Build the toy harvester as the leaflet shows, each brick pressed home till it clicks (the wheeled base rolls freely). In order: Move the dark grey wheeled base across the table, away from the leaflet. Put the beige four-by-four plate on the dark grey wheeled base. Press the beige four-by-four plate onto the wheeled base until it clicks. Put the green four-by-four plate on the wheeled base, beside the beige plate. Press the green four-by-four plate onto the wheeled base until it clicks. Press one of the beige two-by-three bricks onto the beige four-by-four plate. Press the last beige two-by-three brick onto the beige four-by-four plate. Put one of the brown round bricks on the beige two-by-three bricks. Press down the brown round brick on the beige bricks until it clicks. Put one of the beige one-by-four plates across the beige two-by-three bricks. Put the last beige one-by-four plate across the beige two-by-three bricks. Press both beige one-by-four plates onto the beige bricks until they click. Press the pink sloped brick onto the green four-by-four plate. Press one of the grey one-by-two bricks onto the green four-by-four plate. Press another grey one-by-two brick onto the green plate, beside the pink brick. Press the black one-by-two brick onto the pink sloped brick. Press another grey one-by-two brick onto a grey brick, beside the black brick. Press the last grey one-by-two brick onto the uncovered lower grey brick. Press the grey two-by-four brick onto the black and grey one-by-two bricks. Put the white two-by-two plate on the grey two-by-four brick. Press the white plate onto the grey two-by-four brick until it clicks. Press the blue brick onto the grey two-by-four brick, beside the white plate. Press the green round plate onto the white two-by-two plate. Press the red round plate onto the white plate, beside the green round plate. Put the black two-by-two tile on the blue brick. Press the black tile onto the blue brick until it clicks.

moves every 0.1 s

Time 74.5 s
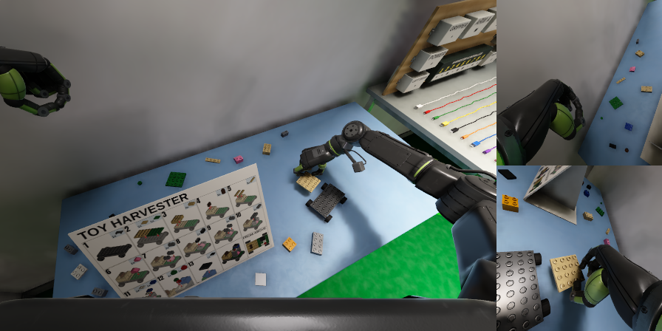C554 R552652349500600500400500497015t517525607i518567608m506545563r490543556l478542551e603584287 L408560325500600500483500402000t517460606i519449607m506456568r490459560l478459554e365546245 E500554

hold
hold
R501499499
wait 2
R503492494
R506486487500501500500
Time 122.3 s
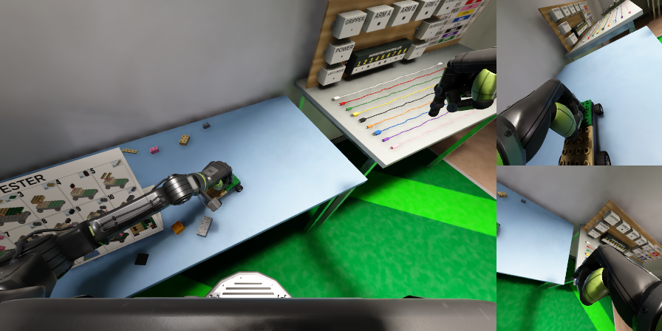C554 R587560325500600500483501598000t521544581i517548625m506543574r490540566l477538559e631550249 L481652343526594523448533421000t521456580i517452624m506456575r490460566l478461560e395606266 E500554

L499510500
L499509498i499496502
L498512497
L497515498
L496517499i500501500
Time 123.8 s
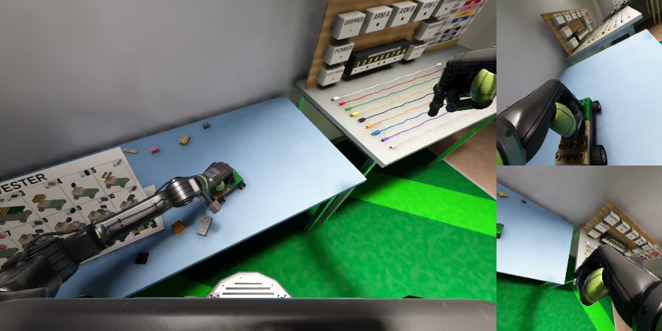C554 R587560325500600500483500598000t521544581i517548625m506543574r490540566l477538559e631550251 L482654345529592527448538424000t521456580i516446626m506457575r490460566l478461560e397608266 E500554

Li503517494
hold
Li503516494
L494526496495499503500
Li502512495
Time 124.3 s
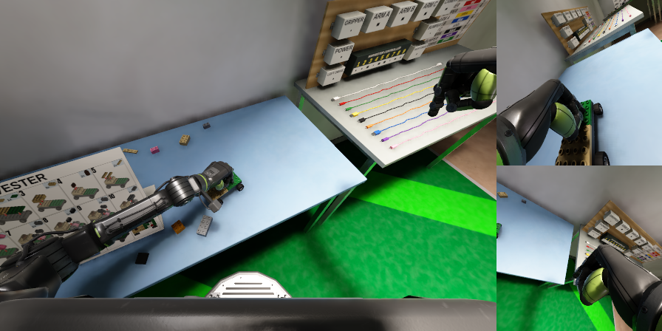C554 R587560325500600500483500598000t521544581i517548625m506543574r490540566l477538559e631550250 L482653345529592527448538423000t521456580i518455624m506457575r490460566l478461560e397608266 E500554

Li502512495
hold
Li501511495
hold
L496527494i501510496
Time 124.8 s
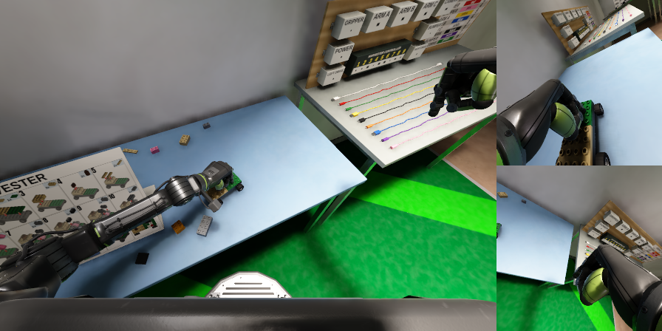C554 R587560325500600500483500598000t521544581i517548625m506543574r490540566l477538559e631550250 L482653345528592526449538423000t521456580i519456623m506457575r490460566l478461560e397608267 E500554

Li501508497
L495523494i502509496
L495518495i502510495
L496515495i501509496
L497513496i501506497
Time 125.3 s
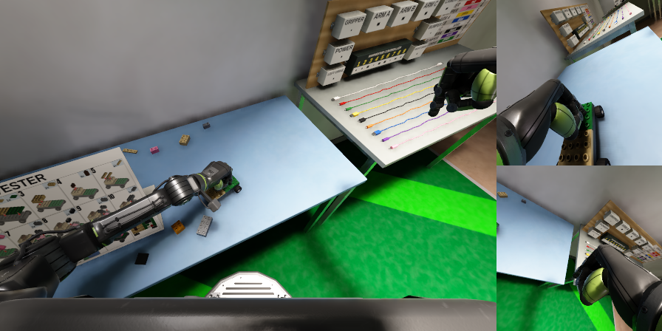C554 R587560325500600500483500598000t521544581i517548625m506543574r490540566l477538559e631550250 L481653344527593525448536422000t521456580i519461621m506457575r490460566l478461560e396607266 E500554

L498511496i501504498
L498510496i500501499
L499509496i500502499
L499507496i500501500
L499503496i499498501
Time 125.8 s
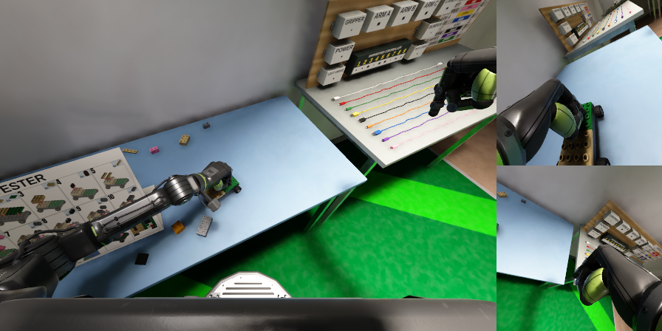C554 R587560325500600500483500598000t521544581i517548625m506543574r490540566l477538559e631550249 L481653343526594523448534422000t521456580i518460622m506457575r490460566l478461560e396606266 E500554

L498498498
L494496506i498496501
L490496514i499496502
L488499515i499495502
L488500513i499498501
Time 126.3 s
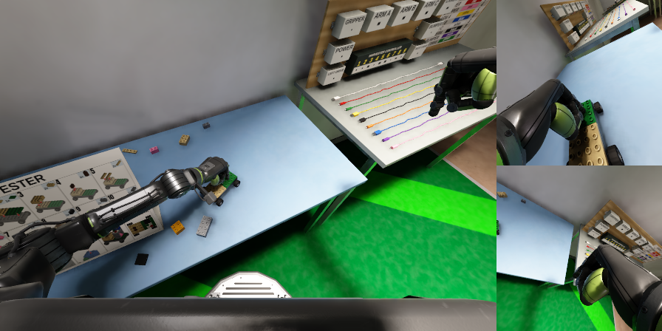C554 R587560325500600499483501598000t521544581i517548625m506543574r490540566l477538559e631550249 L478652347526594523448533421000t521456580i518454624m506457575r490460566l478461560e394603269 E500554

L492500507i499497501
hold
L499500500
hold
hold
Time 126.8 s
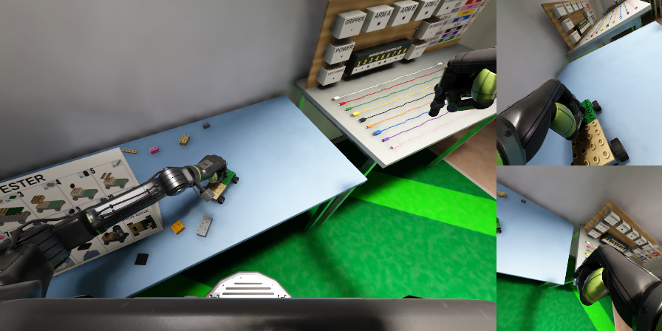C554 R587560325500600500483500598000t521544581i517548625m506543574r490540566l477538559e631550249 L476652349526594523448533421000t521456580i517451625m506457575r490460566l478461560e394602270 E500554

hold
hold
hold
L493498503
L487496507
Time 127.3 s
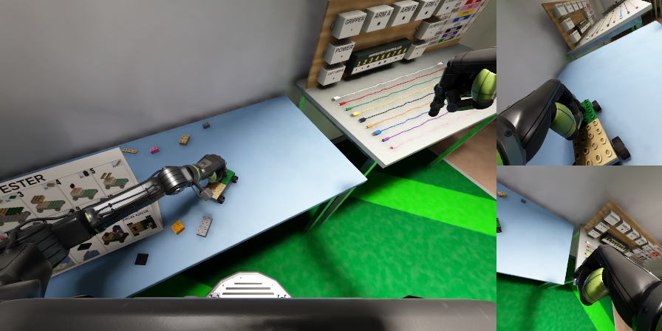C554 R587560325500600500483501598000t521544581i517548625m506543574r490540566l477538559e631550249 L474652351526594523448533421000t521456580i517451625m506457575r490460566l478461560e393601270 E500554

L485494509500499501500
L488494507i500501500
L494495503
L498498500
hold
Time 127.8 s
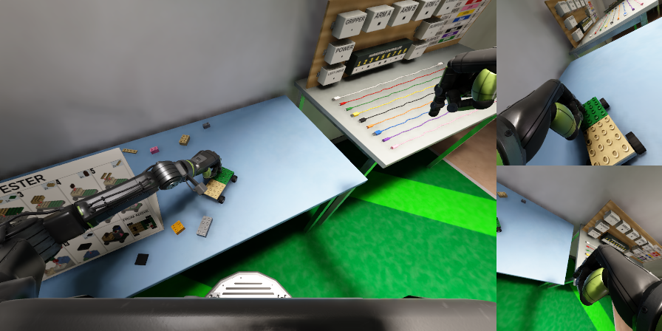C554 R587560324500600500483500598000t521544581i517548625m506543574r490540566l477538559e631550249 L470650353525594523448533421000t521456580i517452624m506457575r490460566l478461560e391598272 E500554

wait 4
L498500500
L495502500501501499500
L494505501
L496508500
L499509499
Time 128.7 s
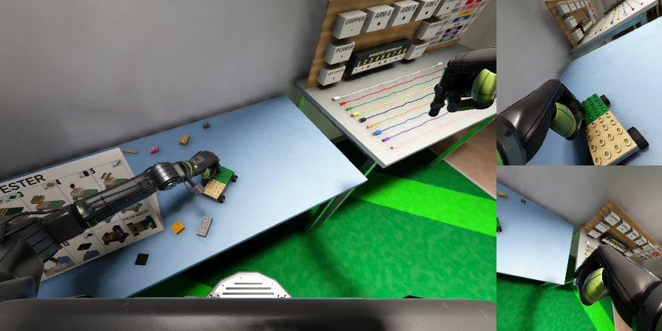C554 R587560324500600500483501598000t521544581i517548625m506543574r490540566l477538559e631550249 L469652354526594523448534422000t521456580i517452625m506457575r490460566l478461560e391598272 E500554

L500509499
L499511498
L499514497
L498517496
L498519496
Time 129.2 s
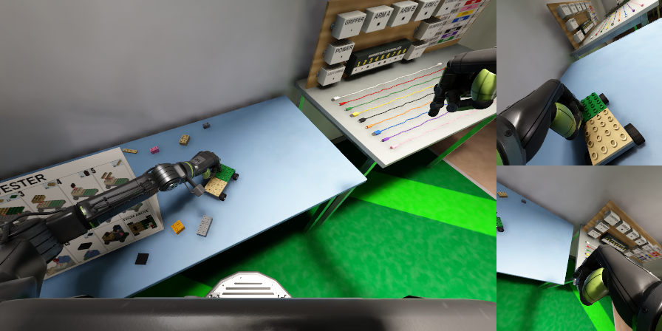C554 R587560325500600500483500598000t521544581i517548625m506543574r490540566l477538559e631550250 L469653355527593525448536423000t521456580i516447626m506457575r490460566l478461560e392599272 E500554

L498520496
L498520495
L498522495
L498523495i501508498
L498524494i502510497
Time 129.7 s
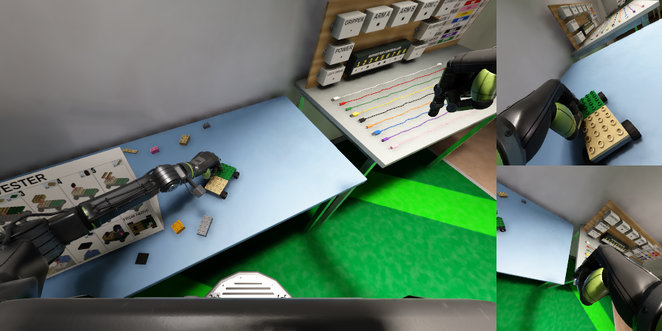C554 R587560325500600500483500598000t521544581i517548625m506543574r490540566l477538559e631550250 L470654356528592527449538423000t521456580i516443627m506457575r490460566l478461560e392599273 E500554

L498524494i502512497
L498525494i502513496
Li502515495
L497526493i502514496
Li503516495
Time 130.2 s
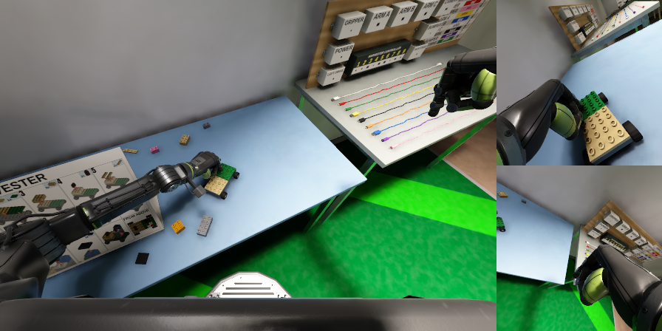C554 R587560325500600500483500598000t521544581i517548625m506543574r490540566l477538559e631550250 L470654357529592527449539423000t521456580i516448626m506457575r490460566l478461560e392600273 E500554

Li503516494
Li502514495
hold
hold
Li502511495
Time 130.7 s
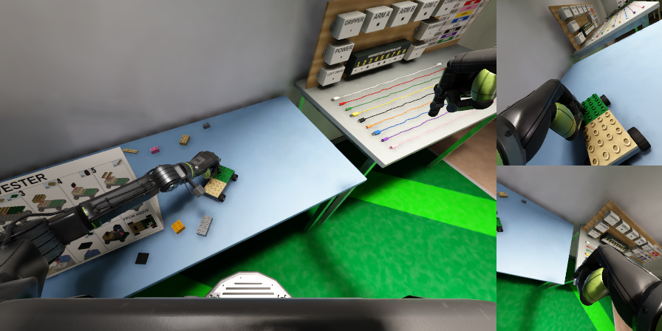C554 R587560325500600500483500598000t521544581i517548625m506543574r490540566l477538559e631550250 L470654357529592527449539423000t521457580i518456623m506457575r490460566l478461560e392599273 E500554

hold
L497526493
L497521493i501508496
L498516494i501506497
L499511495
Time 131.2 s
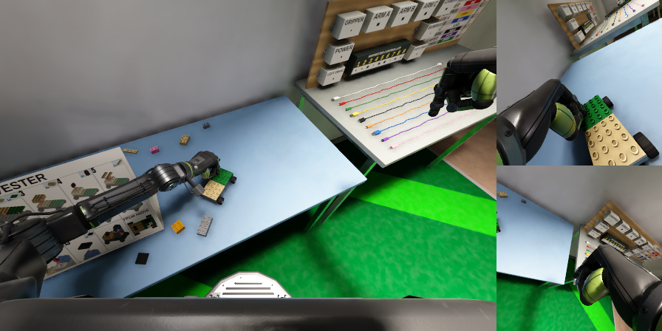C554 R587560325500600500483500598000t521544581i517548625m506543574r490540566l477538559e631550250 L469653356527593525448536423000t520457580i519464619m506457575r490460566l478461560e392598273 E500554

L500508495
L500506496i499494503
L500504497i498495503
L499503497
L499501498i496495502
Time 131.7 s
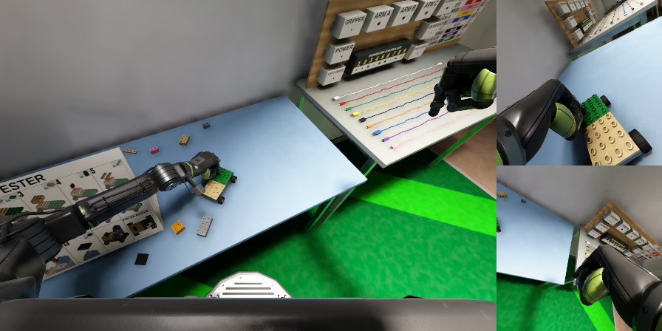C554 R587560325500600500483500598000t521544581i517548625m506543574r490540566l477538559e631550249 L469653354526594523448534422000t521457580i518457623m506457575r490460566l478461560e391598272 E500554

L499496498i496495501
L502492497
L509491494
L515495491i499498501
L516498491
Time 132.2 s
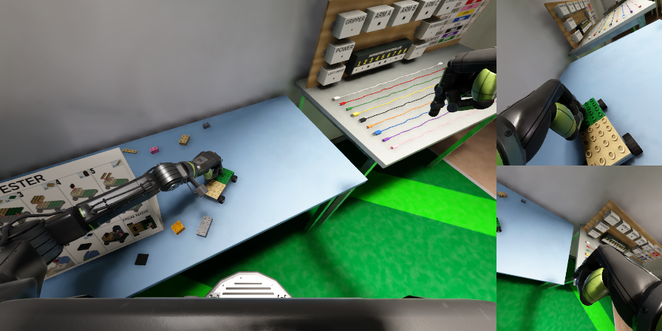C554 R587560324500600500483501598000t521544581i517548625m506543574r490540566l477538559e631550249 L473651352526594523448534422000t521456580i517454624m506457575r490460566l478461560e392600271 E500554

L514500493i500498501
L506500496
hold
hold
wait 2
L499500500
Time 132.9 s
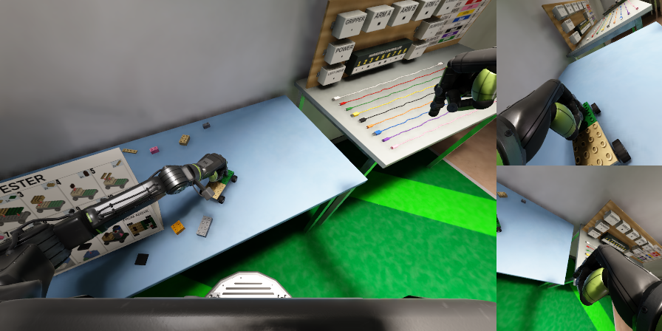C554 R587560325500600500483501598000t521544581i517548625m506543574r490540566l477538559e631550249 L476651350526594523448534422000t521456580i518453624m506457575r490460566l478461560e394602270 E500554

L499503501
L498505501
L498506500
L498506499
L498509498
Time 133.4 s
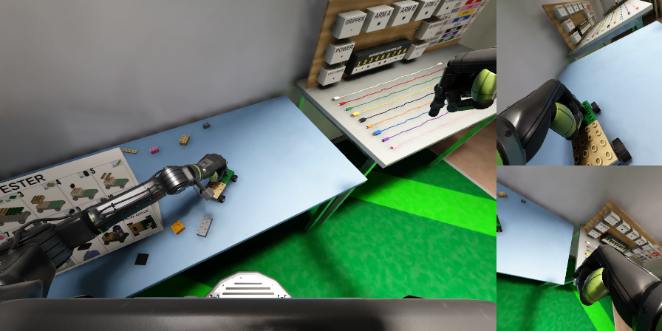C554 R587560325500600500483500598000t521544581i517548625m506543574r490540566l477538559e631550249 L476652351527593524448535422000t521456580i517452625m506457575r490460566l478461560e395602270 E500554

L498512498
L498515498
L498517497i500502499
L497520496
L497521496i500506498
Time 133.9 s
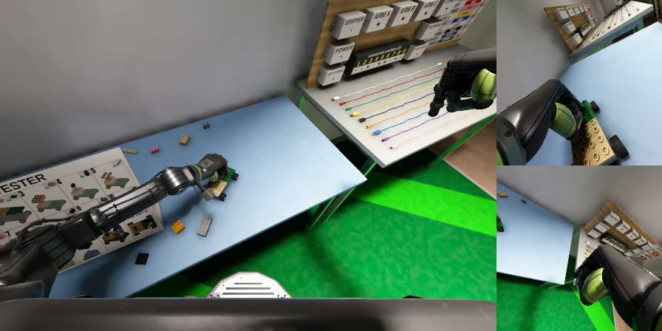C554 R587560325500600500483500598000t521544581i517548625m506543574r490540566l477538559e631550250 L476653353528592526448537423000t521456580i517449625m506457575r490460566l478461560e395603271 E500554

L496522496
L496524495
L496525495i501505498
hold
L496526495495499503500i501506498
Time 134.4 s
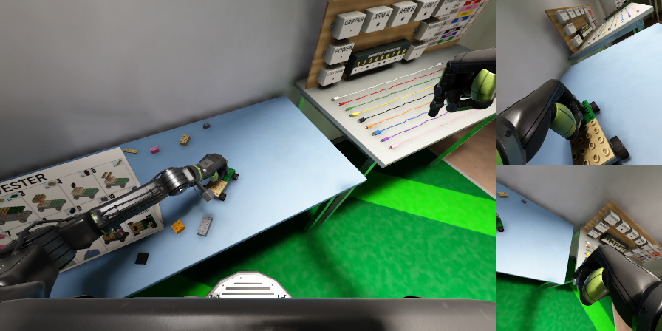C554 R587560325500600500483500598000t521544581i517548625m506543574r490540566l477538559e631550250 L476653353528592527448539424000t521456580i517450625m506457575r490460566l478461560e396604271 E500554

hold
hold
L496520495
L496513495
L496509496i501505498
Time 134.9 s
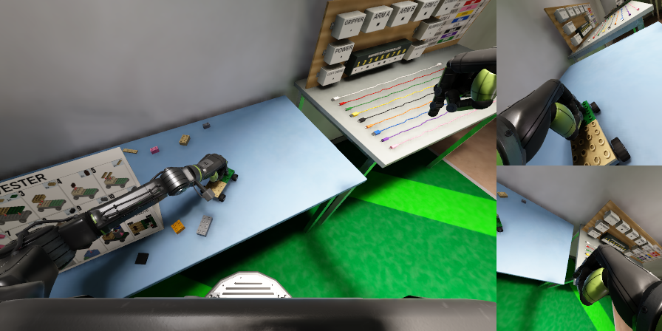C554 R587560325500600500483500598000t521544581i517548625m506543574r490540566l477538559e631550250 L476652352527593526448537423000t521456580i517453624m506457575r490460566l478461560e395604271 E500554

L497505497
L497502498i500504498
L498501498i500503498
L498500499
L498498499
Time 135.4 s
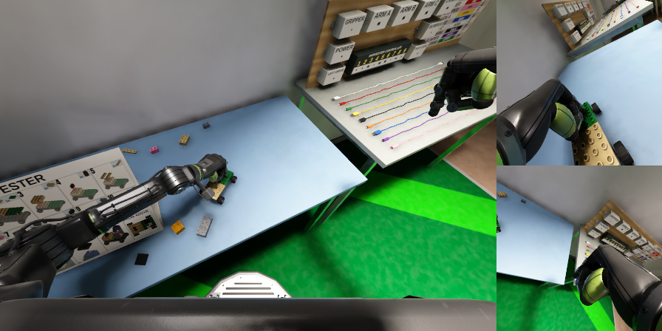C554 R587560325500600500483501598000t521544581i517548625m506543574r490540566l477538559e631550249 L476652351526594523448534422000t521457581i518457623m506457575r490460566l478461560e395603270 E500554

L498494499i500501499
L499488499i500499500
L497480499
L493473499
L483465501498498500500
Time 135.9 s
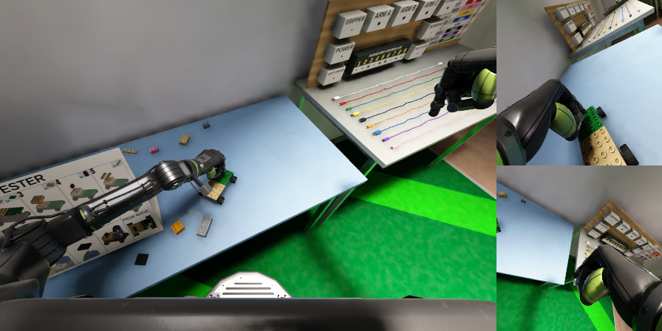C554 R587560324500600500483501598000t521544581i517548625m506543574r490540566l477538559e631550249 L474645351526594523448534421000t521457581i518456623m506457575r490460566l478461560e392599271 E500554

L472459502497497501500
L464457502497496502500
L462459502496495502500
L461459502495494502500
L461459502495494502500
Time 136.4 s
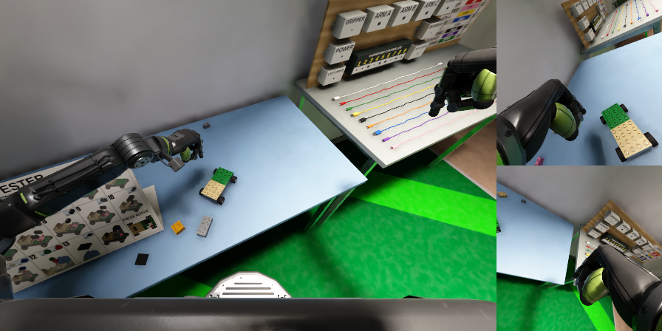C554 R587560324500600500483501598000t521544581i517548625m506543574r490540566l477538559e631550249 L457623352521596519454527415000t521457581i518456623m506457575r490460566l478461560e380583269 E500554

L461459501495493503500
L461459499495493503500
L463458494495493503500
L464457490495493504500
L466457485495493504500
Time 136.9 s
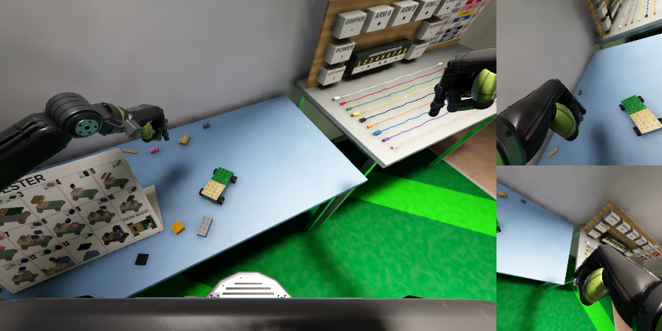C554 R587560324500600499483501598000t521544581i517548625m506543574r490540566l477538559e631550249 L436601350513598513465517408000t521457581i518456623m506457575r490460566l478461560e371568263 E500554

L469458481494493504500
L471458477494493504500
L473458474495493504500
L474458472496493504500
L475459472496494504500
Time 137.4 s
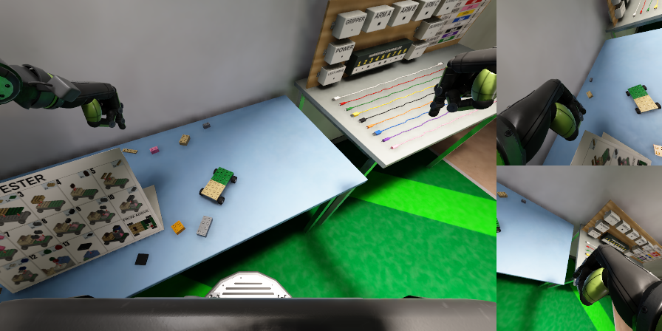C554 R587560325500600499483501598000t521544581i517548625m506543574r490540566l477538559e631550249 L420578337505600505476506403000t521457581i518456623m506457575r490460566l478461560e366556254 E500554

L475461473496495503500
L477463475497496503500
L481470479498498502500
L486478485498499501500
L493488492
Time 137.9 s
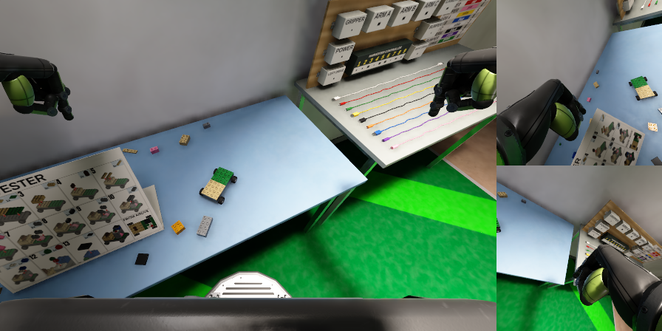C554 R587560325500600500483501598000t521544581i517548625m506543574r490540566l477538559e631550249 L409561325501600501482501402000t521457581i518456623m506457575r490460566l478461560e365550247 E500554

L498496497
hold
hold
hold
L500499499
B501502502
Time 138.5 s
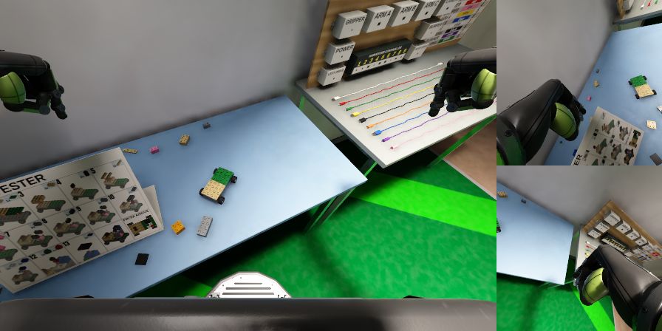C554 R587560325500600500483501598000t521544581i517548625m506543574r490540566l477538559e631550249 L409560324500600500482500402000t521457581i518456623m506457575r490460566l478461560e365550247 E500554

B504509508
B509519516
L496501501500499500500 B514530525
B518539532
B521547539
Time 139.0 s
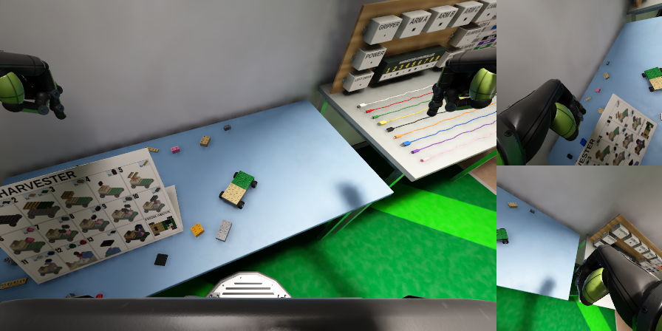C554 R586560325500600500483500598000t521544581i517548625m506543574r490540566l477538559e633550247 L408560324500600500483500401000t521457581i518456623m506457575r490460566l478461560e366550247 E500554

L497501501 B524553544
B525558548
B526560549
B526561550
B526560550
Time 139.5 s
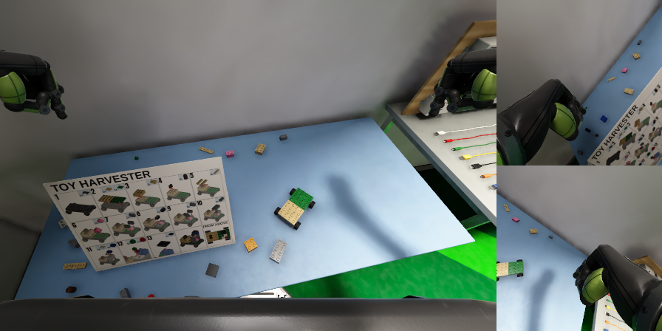C554 R587560324500600499483501598000t521544581i517548625m506543574r490540566l477538559e631550248 L409560324500600500483500401000t521457581i518456623m506457575r490460566l478461560e365550247 E500554

B525557548
B523553544
B521546538
B517538531
B513529524
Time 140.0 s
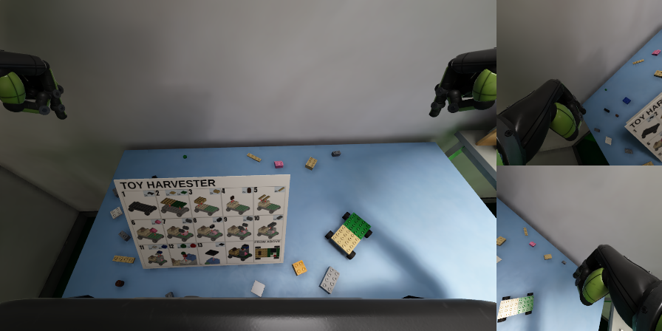C554 R588560324501600499483501598000t521544581i517548625m506543574r490540566l477538559e635550246 L409561323501600500483500401000t521457581i518456623m506457575r490460566l478461560e368550246 E500554

B509519516
B505508508
hold
hold
hold
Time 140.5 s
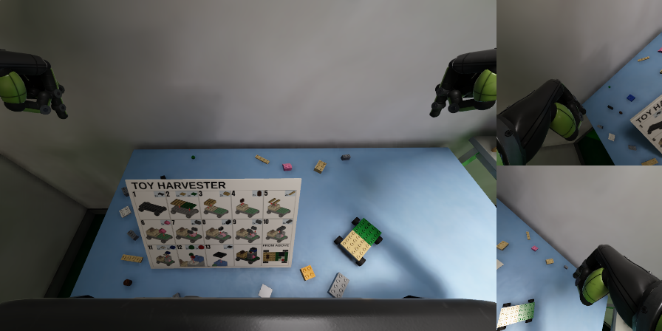C554 R587560324500600499483501599000t521544581i517548625m506543574r490540566l477538559e631550248 L409560324500600500483500401000t521457581i518456623m506457575r490460566l478461560e364550248 E500554

hold
hold
hold
hold
hold
